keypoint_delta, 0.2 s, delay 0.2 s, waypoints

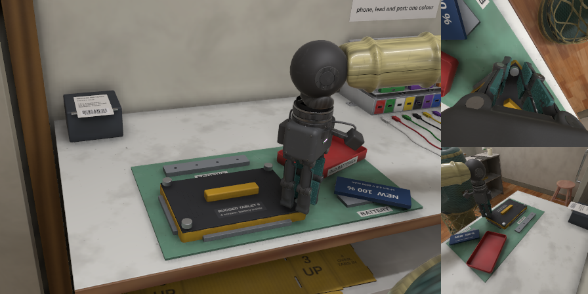R 161 462 694, 0 100 0, -56 0 -83, 24. Camera 513, 2 47 88, 100 -5 0

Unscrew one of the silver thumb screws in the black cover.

R501501500518499472482499527
